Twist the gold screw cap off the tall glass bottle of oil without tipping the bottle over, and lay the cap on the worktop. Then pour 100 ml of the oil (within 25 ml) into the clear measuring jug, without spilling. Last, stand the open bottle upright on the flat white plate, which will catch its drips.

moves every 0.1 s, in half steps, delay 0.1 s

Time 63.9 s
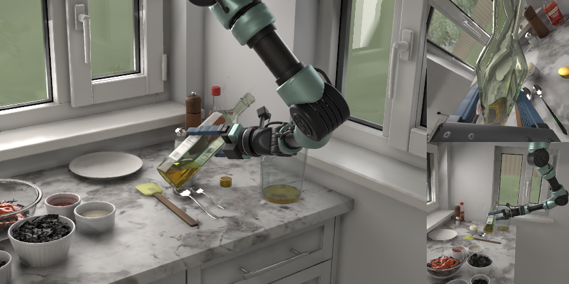C519 R488635648425524561553577535061e545584543

R477490519519494472500
R477490519520492473500
R475488520522492472500
R472490523522492472500
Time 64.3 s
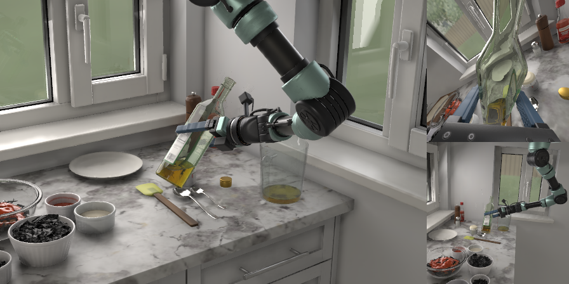C519 R483633653428531561566557549061e549583547

R462492530520488473500
R452492540520486476500e518498566
R436492548518482480500e509504587
R425496557517478483500
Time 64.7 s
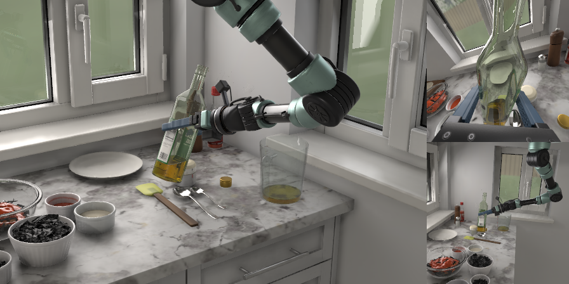C519 R472631661427536558568535564061e552583562

R418498561515476487500
R417498562513476488500
R417498562513476491500
R417498562513476491500
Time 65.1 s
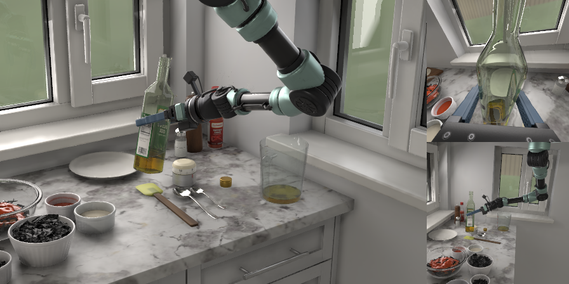C519 R453631675420537548557521579061e545586585

R418498564513478491500
R418498564514476492500
R418500564514476492500
R420500563514478492500
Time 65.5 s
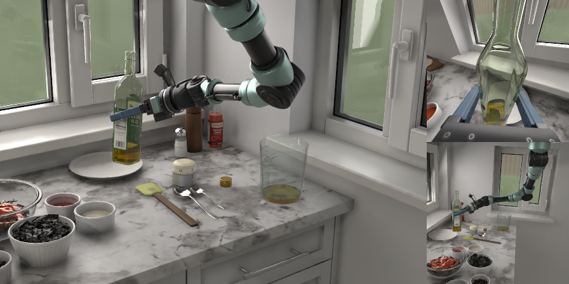C519 R434632689415538536542509590061e529587605

R428504557513480493500
R441510548511482495500
R467518529508490497500
R491522511
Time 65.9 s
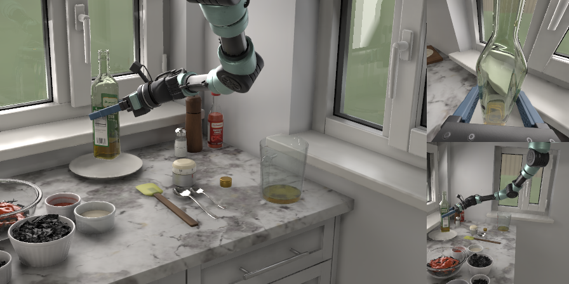C519 R421635698412539528530500595061e510583618

R505512504
R506502501
hold
hold
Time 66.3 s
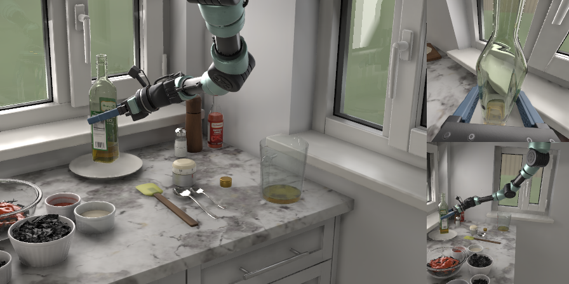C519 R421637699412539528531500595061e509583618

hold
hold
R503496500
hold
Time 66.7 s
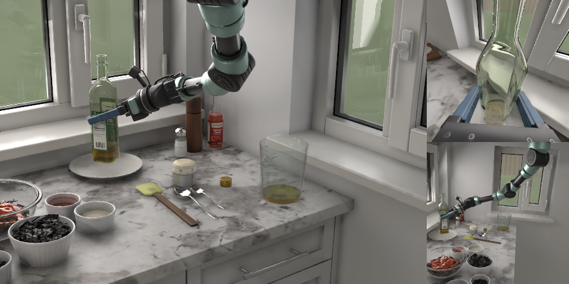C519 R421637699412539528531500595061e509583618

hold
hold
R500508500
R500520500
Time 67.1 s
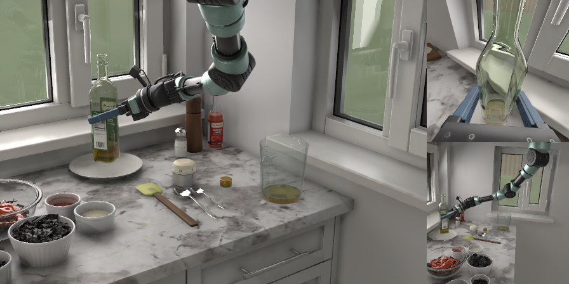C519 R422637699412539528531500595061e508583618

R499528498
R502530499
R502522499
R500514500
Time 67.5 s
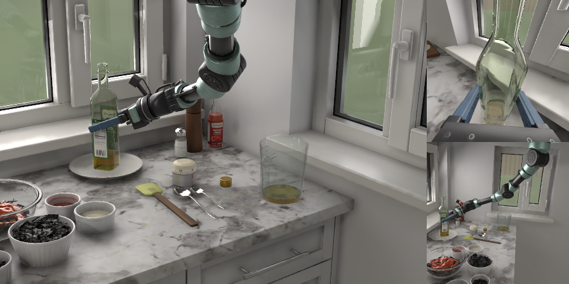C519 R422643699412539528531500595061e503583619

hold
hold
hold
R500502500500500500519
